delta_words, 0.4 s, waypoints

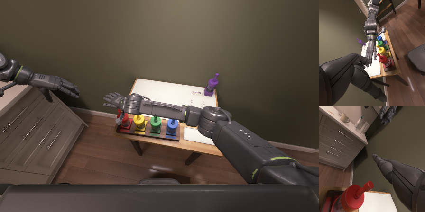R -212 527 345, -21 97 16, -75 -26 60, 25, tips 47 87 63, 22 121 81, 4 129 85, -15 122 82, -34 103 72. L -388 390 311, -1 100 0, -97 0 -26, 81, tips 13 10 103, 18 -89 104, 3 -90 105, -11 -90 102, -24 -88 86. Base. Head 0 55. Camera 1557, 0 82 57, 100 0 0

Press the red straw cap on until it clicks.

R left 6 down 30 tipaway 10 cw 13 tipleft 9t501500500i500499500m500500500r500500500l500501499 L near 1 B500500500
